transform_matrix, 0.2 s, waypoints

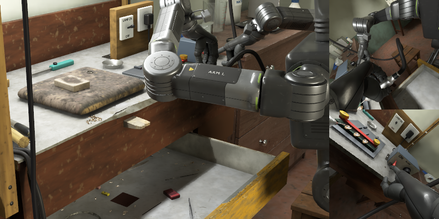R 402 -327 915, 0 -1 -100, 99 -16 0, 0, tips 33 78 95, 26 143 97, 6 40 64, -10 38 59, -21 38 54. L 411 -88 986, -10 4 -99, 35 94 0, 19, tips 15 -29 124, 22 -63 126, 5 -63 125, -12 -62 122, -28 -59 109. Base. Camera -160 1397 1458, 40 -84 -36, -90 -44 2
right matrix: 0.162 0.987 -0.003 0.402 0.987 -0.162 -0.008 -0.327 -0.009 -0.002 -1.000 0.915; gripper: 0.000; thumb: 0.033 0.078 0.095; index: 0.026 0.143 0.097; middle: 0.006 0.040 0.064; ring: -0.010 0.038 0.059; little: -0.021 0.038 0.054
left matrix: -0.932 0.351 -0.095 0.411 0.348 0.936 0.040 -0.088 0.103 0.005 -0.995 0.986; gripper: 0.019; thumb: 0.015 -0.029 0.124; index: 0.022 -0.063 0.126; middle: 0.005 -0.063 0.125; ring: -0.012 -0.062 0.122; little: -0.028 -0.059 0.109
base: 0.000 0.000 0.000

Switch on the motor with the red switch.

right matrix: 0.163 0.987 0.001 0.401 0.987 -0.163 -0.008 -0.328 -0.008 0.002 -1.000 0.928; index: 0.027 0.143 0.096; middle: 0.005 0.041 0.064; little: -0.021 0.038 0.055
left matrix: -0.932 0.351 -0.096 0.410 0.349 0.936 0.039 -0.088 0.103 0.003 -0.995 0.987; gripper: 0.005; thumb: 0.014 -0.053 0.115; index: 0.020 -0.049 0.122; middle: 0.004 -0.056 0.123; ring: -0.012 -0.056 0.120
